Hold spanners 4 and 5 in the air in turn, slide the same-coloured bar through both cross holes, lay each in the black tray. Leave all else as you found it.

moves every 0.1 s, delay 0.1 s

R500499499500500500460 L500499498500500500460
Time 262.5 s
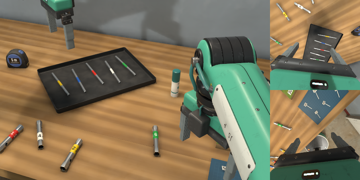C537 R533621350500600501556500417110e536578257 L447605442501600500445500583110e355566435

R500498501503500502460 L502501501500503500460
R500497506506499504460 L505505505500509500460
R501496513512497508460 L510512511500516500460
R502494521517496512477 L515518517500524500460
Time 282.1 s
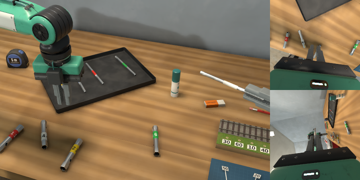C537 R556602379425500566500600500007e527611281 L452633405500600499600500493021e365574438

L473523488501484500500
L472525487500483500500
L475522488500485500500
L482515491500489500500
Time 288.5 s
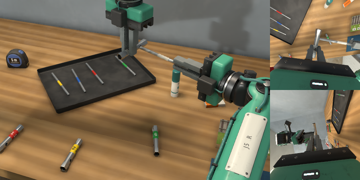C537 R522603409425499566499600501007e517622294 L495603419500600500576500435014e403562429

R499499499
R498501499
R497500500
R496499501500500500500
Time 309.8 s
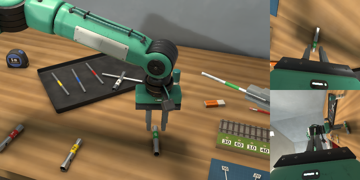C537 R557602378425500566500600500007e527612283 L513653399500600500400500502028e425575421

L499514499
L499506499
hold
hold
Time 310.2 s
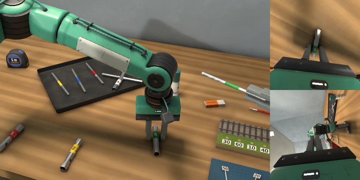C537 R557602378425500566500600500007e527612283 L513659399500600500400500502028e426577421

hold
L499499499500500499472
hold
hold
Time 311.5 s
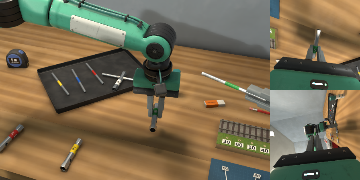C537 R557602378425500566500600500007e527612283 L512639405501600500402501521014e420569423

R478499516 L493450536500523500500e491487501
R467499525 L492451537500522500500e493490500
R458499533 L492454535500520500500e496492499
R454498537 L493458531500517500500e500492497
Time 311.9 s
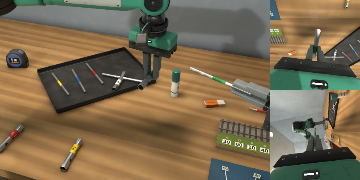C537 R549602385425500566500600500007e525617284 L509618420500600500414500552014e415563424

R455498537 L495467525501512500500e503493496
R459499533 L496476517e505493495
R468499525 L498486509e505497496
R478498517 L499493502500500500500
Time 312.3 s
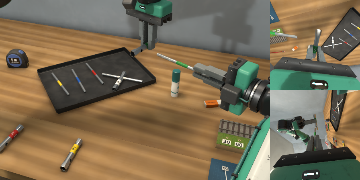C537 R529602402424500565500600500007e518623292 L507604432500600500425500566014e414559423

R488498508
R494499502
hold
hold
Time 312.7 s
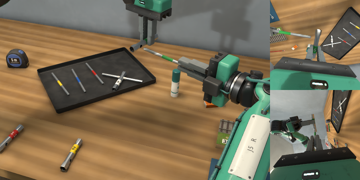C537 R525602406425500566500600500007e517623293 L507603432500600500425500566014e414559423

hold
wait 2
R501499498
hold
R500498498
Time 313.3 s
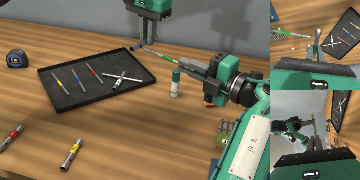C537 R525602406425500566500600500007e517623293 L507603432500600500425500566014e414559423

hold
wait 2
R499499499
R497499500
R496499501
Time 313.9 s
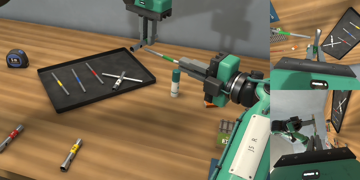C537 R525602406425500566500600500007e517623294 L507603432500600500425500566014e414559423

R495499501500501500500
R496499501
R496499501
R496499502
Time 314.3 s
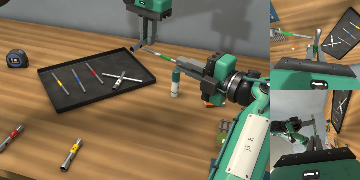C537 R524602408425500566500600500007e516623294 L507603432500600500425500566014e414559423

R496499501 L500499498
R497498500
R498497499
R498496499
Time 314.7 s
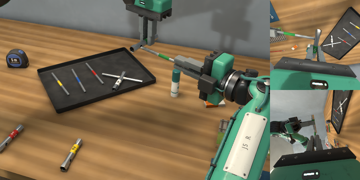C537 R523602408425501566500600500007e516623294 L507603432500600500425500566014e414559423

R498496499
R498498499
R498501500
R497501500
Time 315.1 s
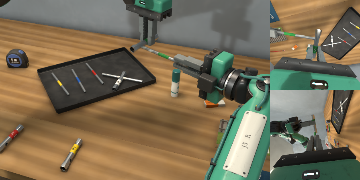C537 R523601409425501566500600500007e516623294 L507603432500600500425500566014e414559423

R496499501
R495498502
R494498502
R495499502
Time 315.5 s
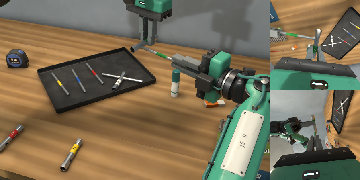C537 R521602410425500566500600500007e515623295 L507603432500600500425500566014e414559423

R495499502
hold
hold
hold
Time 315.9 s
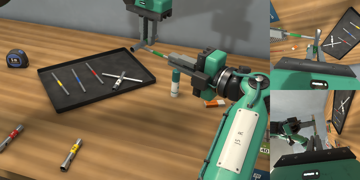C537 R519602411425500566500600500007e514623296 L507603432500600500425500566014e414559423

R497499500
R494499503
R490499507
R487498509
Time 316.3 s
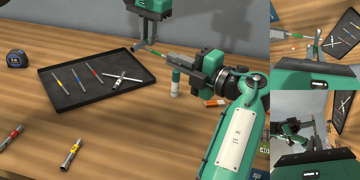C537 R518602413425500566500600500007e514623297 L507603432500600500425500566014e414559423

R484498512 L499498498
R483499513
R484499512
R486499510
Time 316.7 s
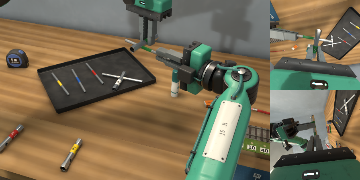C537 R512602418425500566500600500007e511623300 L507603432501600500425500566014e414559423

R490499507
R493499504
R496499501
hold
